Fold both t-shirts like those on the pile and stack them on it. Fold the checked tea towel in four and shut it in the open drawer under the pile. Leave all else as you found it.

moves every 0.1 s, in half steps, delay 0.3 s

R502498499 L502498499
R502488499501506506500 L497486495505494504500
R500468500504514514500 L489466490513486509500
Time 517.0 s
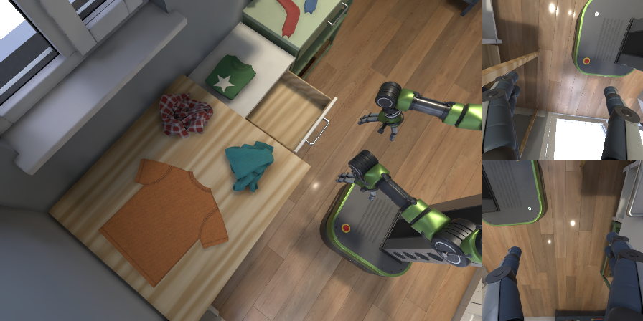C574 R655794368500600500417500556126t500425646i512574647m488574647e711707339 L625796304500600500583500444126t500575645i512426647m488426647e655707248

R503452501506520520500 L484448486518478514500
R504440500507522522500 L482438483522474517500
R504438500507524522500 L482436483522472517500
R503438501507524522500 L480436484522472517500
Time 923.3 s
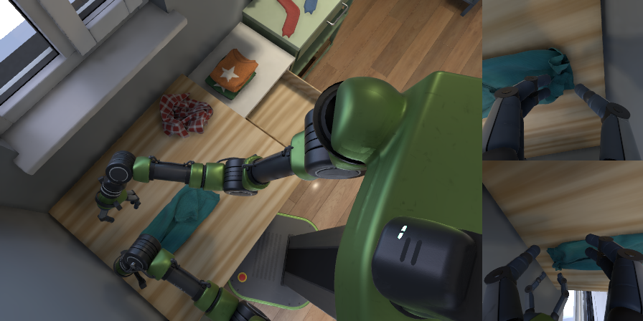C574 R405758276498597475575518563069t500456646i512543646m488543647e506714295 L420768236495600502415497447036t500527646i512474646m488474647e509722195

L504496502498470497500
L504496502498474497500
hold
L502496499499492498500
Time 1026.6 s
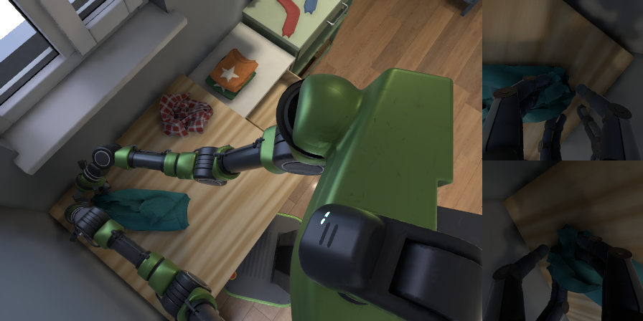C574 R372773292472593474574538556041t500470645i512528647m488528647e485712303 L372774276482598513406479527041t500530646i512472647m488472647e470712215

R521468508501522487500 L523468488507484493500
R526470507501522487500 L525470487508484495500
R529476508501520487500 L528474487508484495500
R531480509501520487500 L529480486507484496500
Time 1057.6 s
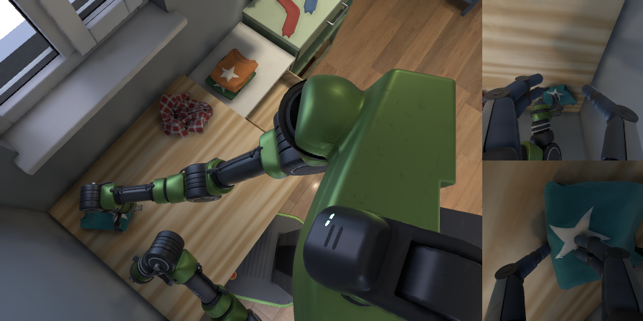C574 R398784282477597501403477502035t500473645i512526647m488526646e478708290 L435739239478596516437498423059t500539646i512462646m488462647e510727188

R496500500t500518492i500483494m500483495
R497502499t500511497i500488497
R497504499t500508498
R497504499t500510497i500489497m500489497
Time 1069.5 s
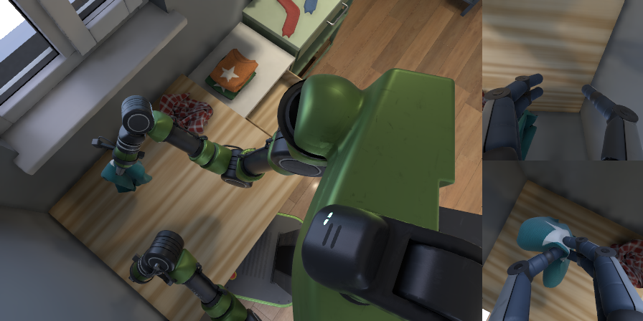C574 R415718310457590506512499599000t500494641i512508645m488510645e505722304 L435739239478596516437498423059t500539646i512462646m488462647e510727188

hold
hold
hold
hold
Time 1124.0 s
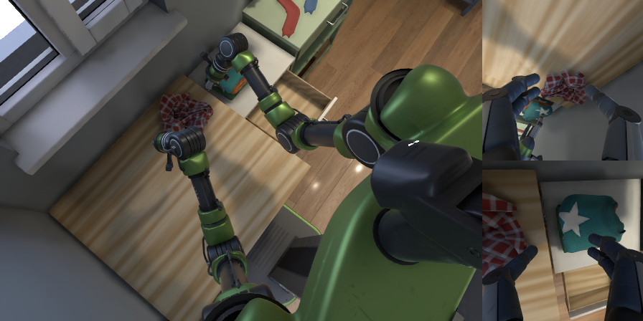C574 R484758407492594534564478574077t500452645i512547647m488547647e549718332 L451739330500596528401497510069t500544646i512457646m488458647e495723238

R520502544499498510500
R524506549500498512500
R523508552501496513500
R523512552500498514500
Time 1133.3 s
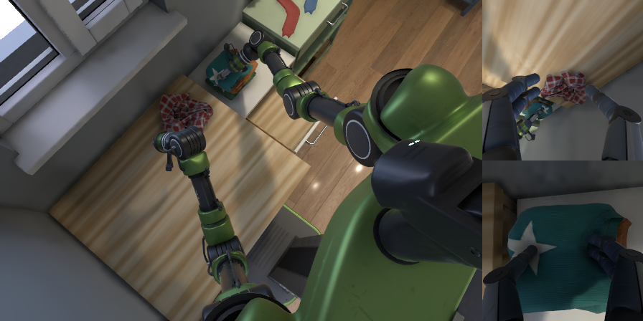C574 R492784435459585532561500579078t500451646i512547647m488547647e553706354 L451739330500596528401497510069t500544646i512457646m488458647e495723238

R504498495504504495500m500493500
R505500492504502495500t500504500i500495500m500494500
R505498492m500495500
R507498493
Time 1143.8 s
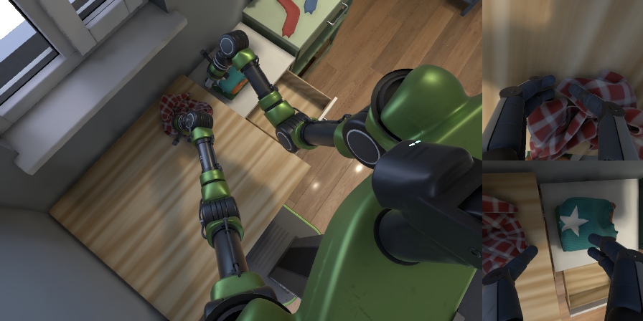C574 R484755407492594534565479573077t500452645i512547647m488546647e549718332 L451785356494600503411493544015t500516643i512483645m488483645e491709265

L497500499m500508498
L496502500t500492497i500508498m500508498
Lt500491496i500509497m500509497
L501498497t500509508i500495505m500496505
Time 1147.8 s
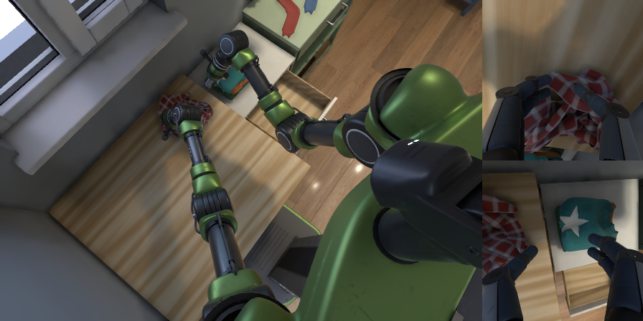C574 R484755407492594534565479573077t500452645i512547647m488546647e549718332 L444781359498600501410498544034t500526645i512475647m488475647e487705270

L501500497
hold
hold
hold
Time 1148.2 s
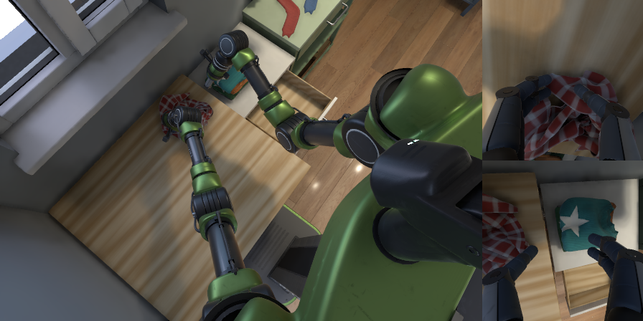C574 R484755407492594534565479573077t500452645i512547647m488546647e549718332 L444784359498600501410498544034t500526645i512475647m488475647e486704270

L501500497
L501504497
L501506497
L501508497
L501508497
hold
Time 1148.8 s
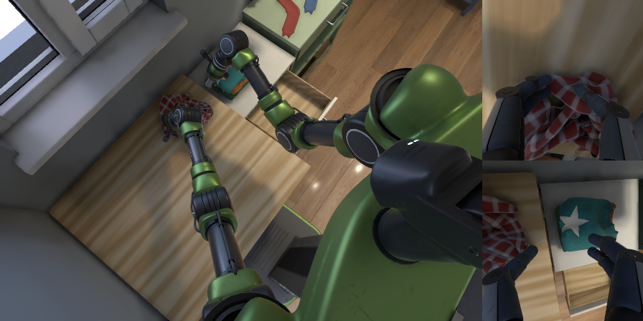C574 R484755407492594534565479573077t500452645i512547647m488546647e549718332 L444784359498600501410498544034t500526645i512475647m488475647e486704271

hold
hold
hold
Lt500501501
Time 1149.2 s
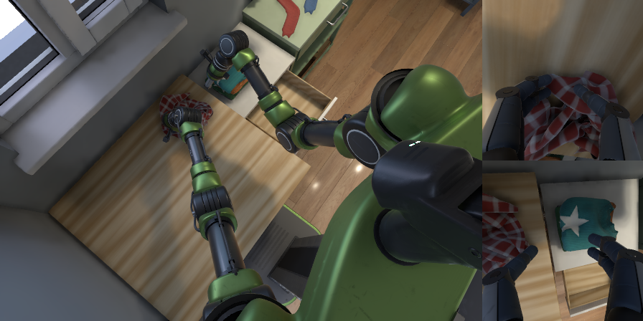C574 R484755407492594534565479573077t500452645i512547647m488546647e549718332 L444785359498600501410497544033t500526645i512475647m488475647e486703271

L501504494
Lm500501500
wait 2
L501504494501500502500t500502501
L501504494502500503500
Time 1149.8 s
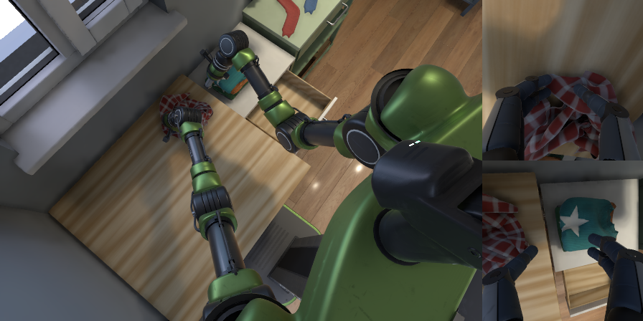C574 R484755407492594534565479573077t500452645i512547647m488546647e549718332 L444785359498600502410497544033t500525645i512475647m488475647e486704271

L501506494502500503500
Lt500502500
hold
L500504496
Lt500497500i500502500m500502500
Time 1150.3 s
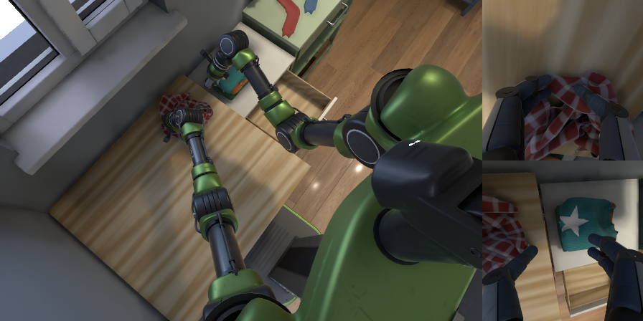C574 R484755407492594534565479573077t500452645i512547647m488546647e549718332 L444785359496600503410495544034t500526646i512475647m488475647e487705270

L498506497t500491498i500506499m500506499
L498506497t500483495i500512497m500512497
L498504497t500475490i500518494m500519494
L498504497t500477490i500518494m500518494
L496502498t500486494i500513496
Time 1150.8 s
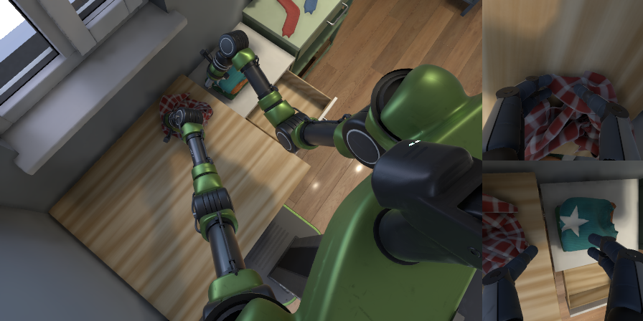C574 R484755407492594534565479573077t500452645i512547647m488546647e549718332 L444785359496600503410495544030t500524645i512477646m488477646e487704270

L496500498t500494498m500507498
L496500498t500498501i500507499m500503500
L497502499t500497500
L497504499i500507498m500503500
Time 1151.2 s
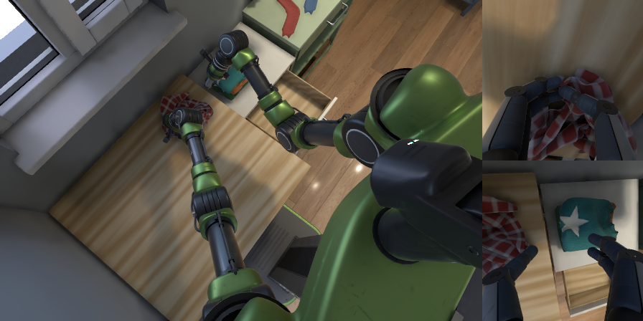C574 R484755407492594534565479573077t500452645i512547647m488546647e549718332 L443786359496600502410495544000t500503638i512490643m488494641e486704271

L496506498t500490496i500512495m500509497
L496506498t500489494i500514494m500510496
Lt500488494
L498504497i500515494m500509496
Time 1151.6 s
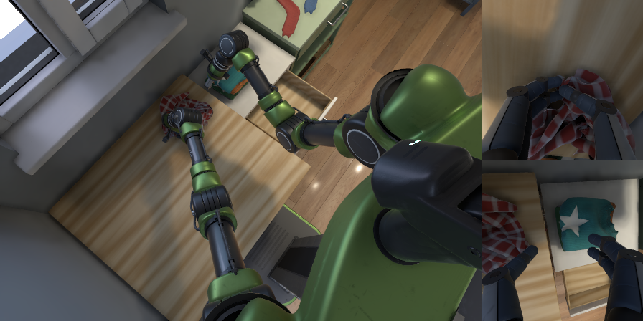C574 R484755407492594534565479573077t500452645i512547647m488546647e549718332 L443786359496600503410495544000t500503639i512490644m488495642e486703272

L498504497
L498506497
L498506497t500488494
Lm500509496
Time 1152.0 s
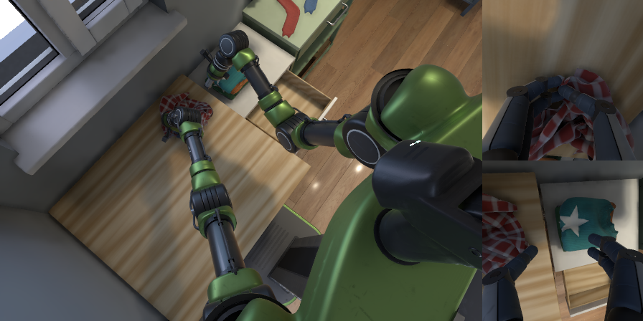C574 R484755407492594534565479573077t500452645i512547647m488546647e549718332 L442786360496600503410495544000t500503639i512490644m488497642e485702273

L500504496
Li500516494
hold
Lt500488494
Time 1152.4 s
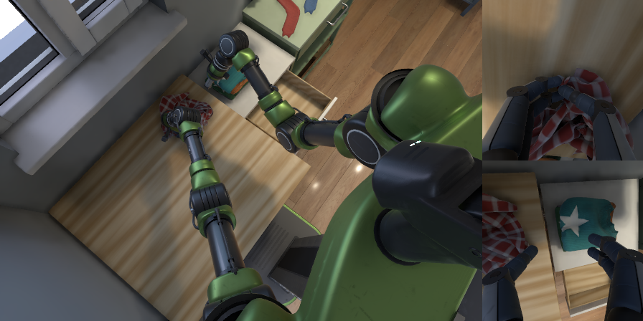C574 R484755407492594534565479573077t500452645i512547647m488546647e549718332 L442786360496600502410495544000t500502640i512490644m488497643e485702273

Lt500487493m500510495
hold
Li500517493
hold
L501494497
L500486496
L499476494
L500466493
L500458493501498502500t500486493
L500454493503498501500
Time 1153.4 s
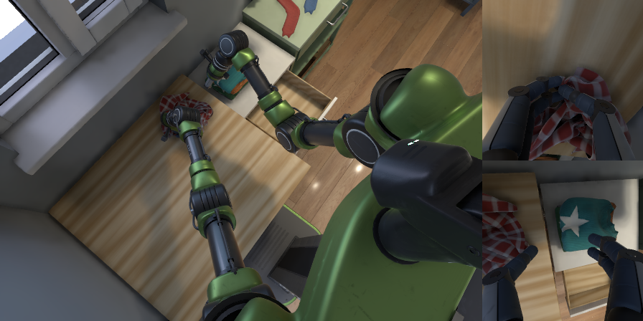C574 R484755407492594534565479573077t500452645i512547647m488546647e549718332 L442785360496600502410495544000t500503640i512491645m488497642e485702272

L499456491503498501500
L500456488504496500500t500486492i500518492m500510495
L499456487504496500500
L501456483504496500500
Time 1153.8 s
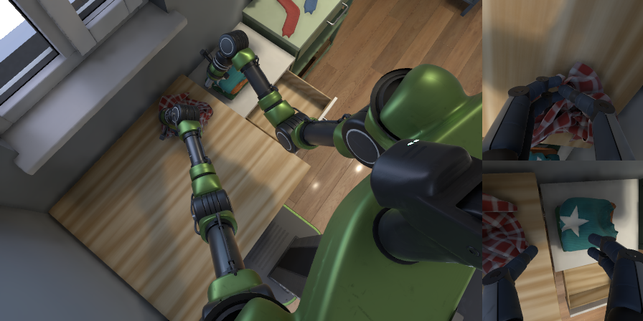C574 R484755407492594534565479573077t500452645i512547647m488546647e549718332 L442778359495600503410494543000t500502640i512490645m488497643e486705269

L502456480504496500500
L503460479504496500500
L502462477504496500500
L502468477503496501500
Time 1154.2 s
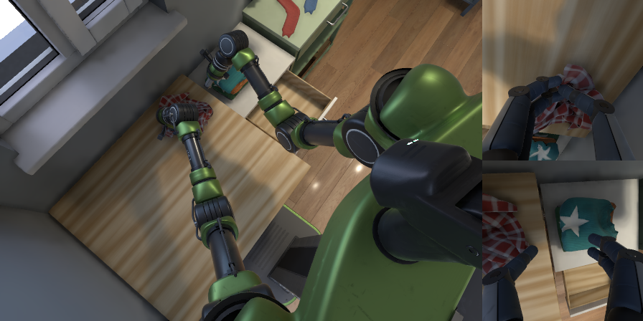C574 R484755407492594534565479573077t500452645i512547647m488546647e549718332 L442770357496600506409494541000t500502640i512490645m488497643e487709265

L502470477503496501500
L503476479503496501500
L502480485
hold
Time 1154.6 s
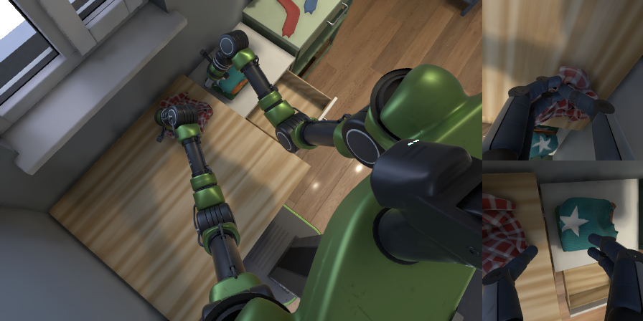C574 R484755407492594534565479573077t500452645i512547647m488546647e549718332 L442764354495600508408493539000t500502640i512490645m488498643e489712260

hold
hold
L501498497
R501496497t500504500i500496500m500496500 L500496496
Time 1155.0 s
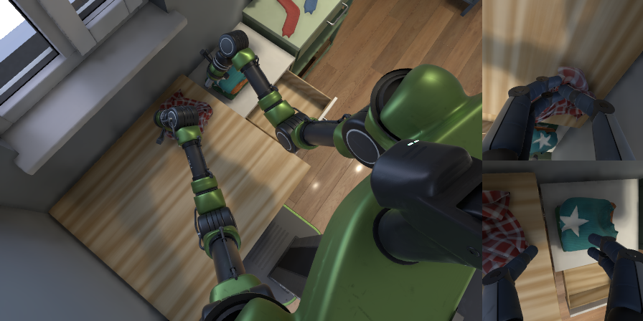C574 R484755407492594534565479573077t500452645i512547647m488546647e549718332 L442761352495599509408492537000t500502640i512490645m488498643e489713258

R501492494498502504500t500505500m500495500 L498486489504500502500
R503486493493506507500t500505500i500496500 L494474483507498503500
R505484492489510509500t500505500i500495500m500495500 L491462478509498506500
R505480492488510510500t500505500i500495500m500495500 L490456476509498506500
R505480492489510512500t500501500i500500499m500499500 L490454473509500506500
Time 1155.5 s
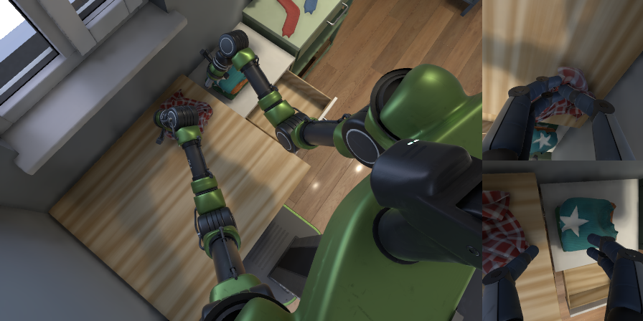C574 R484755407492594534565479573072t500455645i512545647m488544647e549718332 L442761351495599510408492537000t500502640i512490645m488498643e489714257

R505480492487512513500t500507499i500496499m500495499 L489452471510500508500
R505480490487512513500t500501500i500498500m500499500 L488450470510498508500
R504478488485512514500t500506500i500495500m500496500 L488446470510498508500
R504478488485514514500t500498500i500499500m500501500 L487444468510498508500
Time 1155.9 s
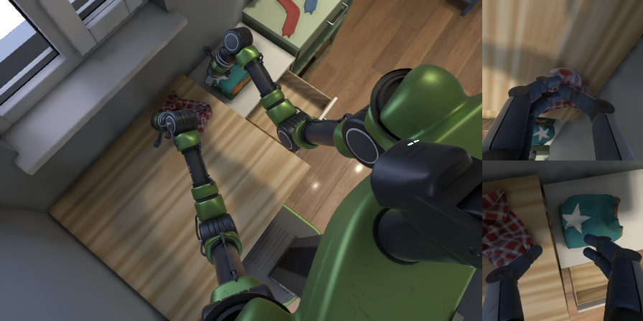C574 R484752406488595528570488571063t500460645i512540647m488539647e550718333 L440754348491599515408486536000t500502640i512490645m488498643e490716253

R505478490483514515500t500498500 L486444466513498509500
R504480488483514515500i500501500m500501500 L486442466513498509500
R506478487483514515500 L486440466514498510500
R506478487482516516500 L486438466512498511500
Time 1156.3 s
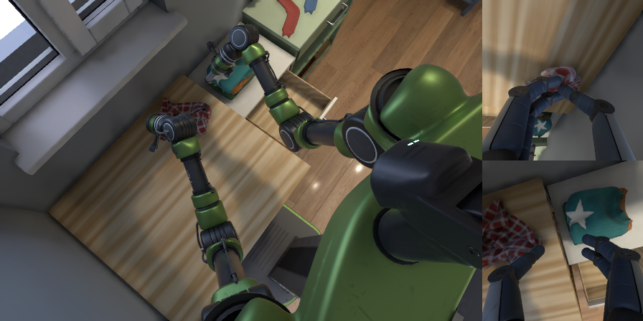C574 R485749404482596521576500565056t500464645i512537646m488537647e552718333 L438745343486597521408480534000t500502640i512490645m488498643e491719248

R506480487482516516500 L485438465514498510500
R506482487482516516500 L485438465514498510500
R505482485482516516500 L485438465514498510500
R505482485481516514500 L485436465512498511500
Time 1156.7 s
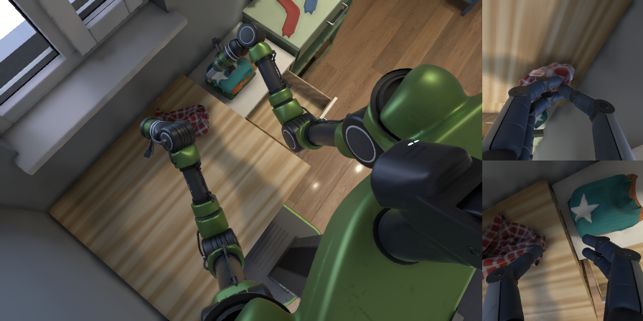C574 R486745402474596513580514558060t500461645i512538646m488538646e554719332 L435734338481594528409472531000t500502640i512490645m488498643e492721243

R505482485478516514500 L485436465511498514500
R502484485475514509500 L486436466512498516500
R502484485473514505500 L486436466512498516500
R502484485472514504500 L488436465512498516500
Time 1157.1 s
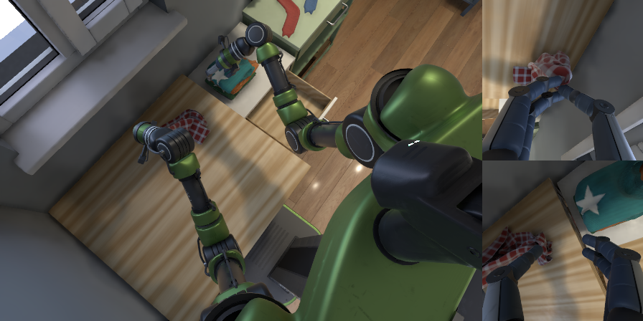C574 R486742400466594505584528547060t500461645i512538646m488538646e557720331 L432723332474590535411464527000t500502640i512490645m488498643e493722239

R504486483472516504500 L486438466512498516500
R504486483471516502500 L486438466512498516500
R504486483471516502500 L486440466512498516500
R502486485472514501500 L489440467512498516500
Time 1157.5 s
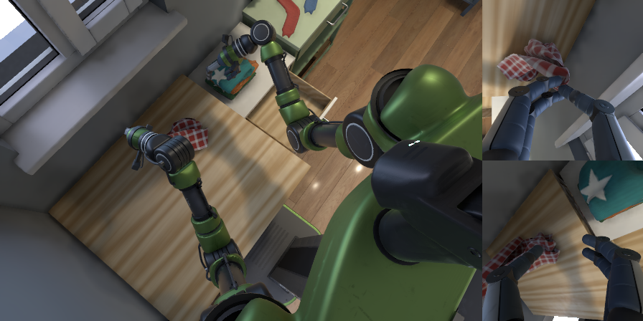C574 R487740398462592495586537536060t500461645i512538646m488538646e558720332 L430714327467585541414455524000t500502640i512490645m488498643e494723236

R501488483473514503500 L487442468512498516500
R501490483473514503500 L488442470511498514500
R501490483473514503500 L488444470510498515500
R501490483475512502500 L489446471510498515500
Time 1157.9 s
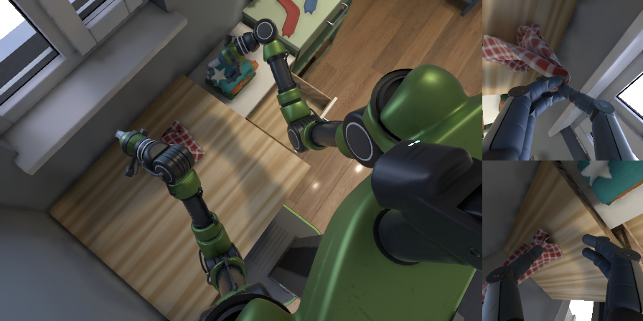C574 R487738395459589481588544518060t500461645i512538646m488538646e559720332 L427702322458577547419444519000t500502640i512490645m488498643e494724233

R501490483476512503500 L489450471511498514500
R501492483478512502500 L489452474510498512500
R502494485478512502500 L491454475510498512500
R502494485479510501500 L491454478510498512500
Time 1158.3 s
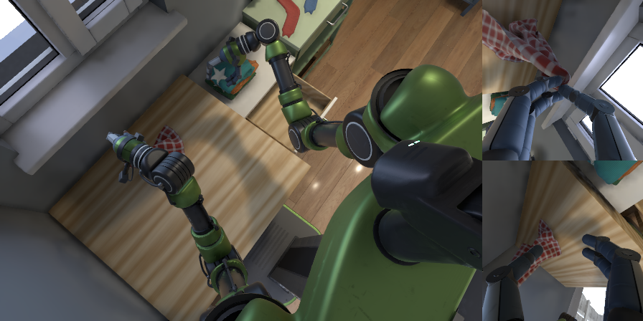C574 R487736392456584470588547503060t500461645i512538646m488538646e559720332 L424692317451570551424436514000t500502640i512490645m488498643e495724231

R502494485479510501500 L491458478509498511500
R501496487482510502500 L492462479506500510500
R501496487484508501500 L493466481506500510500
R501496490489506502500 L497476488
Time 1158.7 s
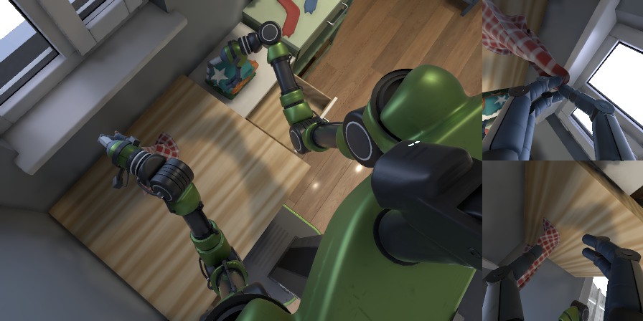C574 R487735389452579462587548491060t500461645i512538646m488538646e560720331 L422683313445563555429430509000t500502640i512490645m488498643e494724230

hold
hold
hold
hold
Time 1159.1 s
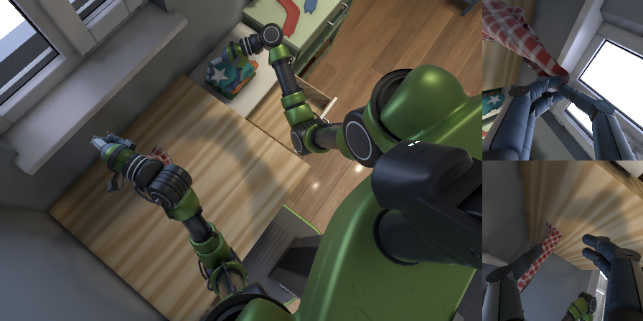C574 R487734387450575457586547481060t500461645i512538646m488538646e561721330 L421677310441558557433426506000t500502640i512490645m488498643e494725230

hold
hold
R501500497
hold
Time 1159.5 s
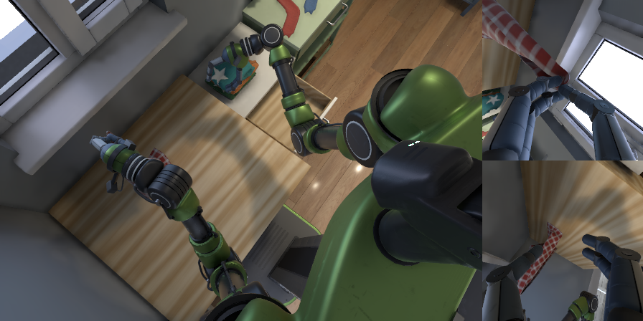C574 R487734387449574456586548481060t500461645i512538646m488538646e561721329 L421677310441557557433426506000t500502640i512490645m488498643e494724230

hold
hold
hold
hold
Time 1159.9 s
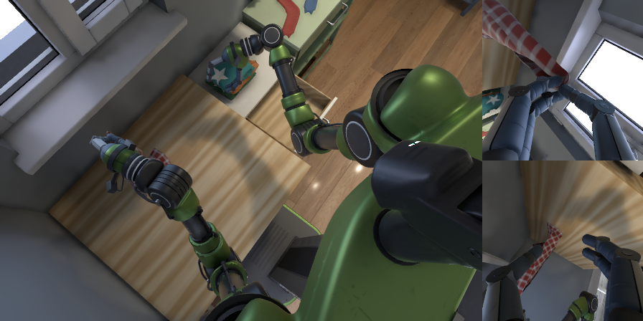C574 R487734387449574456586548481060t500461645i512538646m488538646e561721329 L421677310441557557433426506000t500502640i512490645m488498643e494724230

B493500500
B479500500
L505496492 B463500500
B452500500
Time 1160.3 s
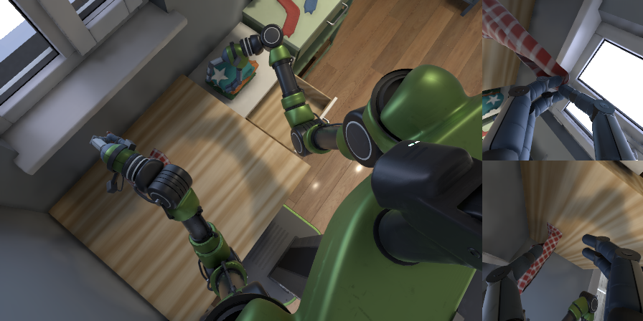C574 R487734387449574456586548481060t500461645i512538646m488538646e561721329 L421677310441557557433426506000t500502640i512490645m488498643e494724230

B450500500
B457500500
B471500500
hold
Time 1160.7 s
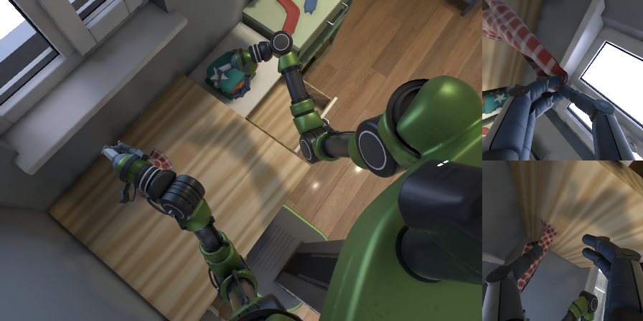C574 R497735379449574456586547481060t500461645i512538646m488538646e572721321 L431677302441557557433426506000t500502640i512490645m488498643e505725221

hold
hold
hold
hold
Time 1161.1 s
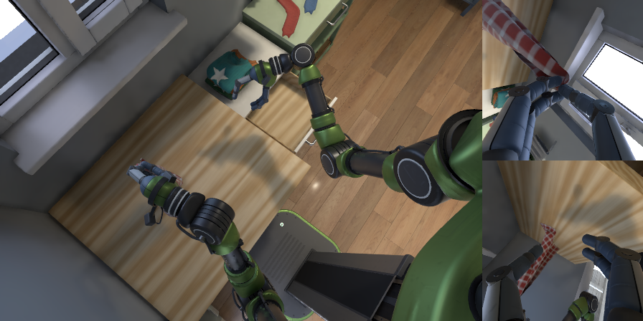C574 R510733369449574457585548481060t500461645i512538646m488538646e582721313 L444676292441557557434425505000t500502640i512490645m488498643e515724213

hold
hold
hold
R497502502
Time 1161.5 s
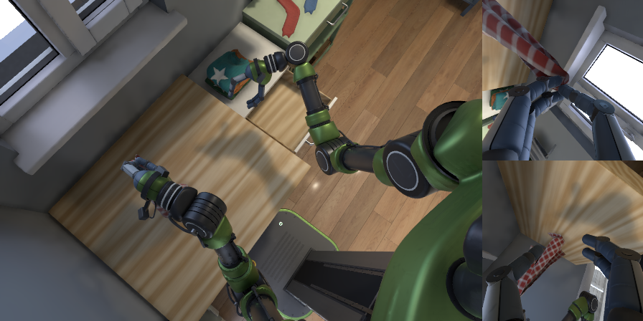C574 R507735371449574456586547481060t500461645i512538646m488538646e581721313 L440677295441557557433426506000t500502640i512490645m488498643e514725214

hold
hold
hold
hold
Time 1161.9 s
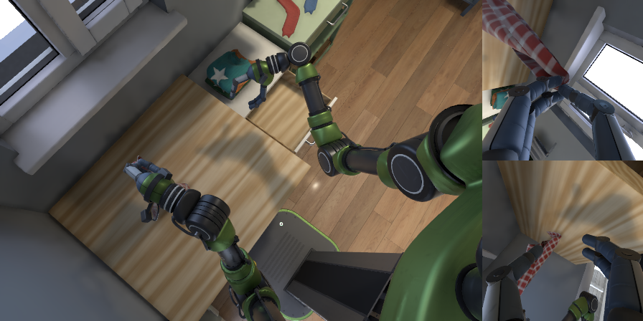C574 R508734371449574456586548481060t500461645i512538646m488538646e582721313 L441677294441557557433426506000t500502640i512490645m488498643e515724214

hold
hold
hold
hold
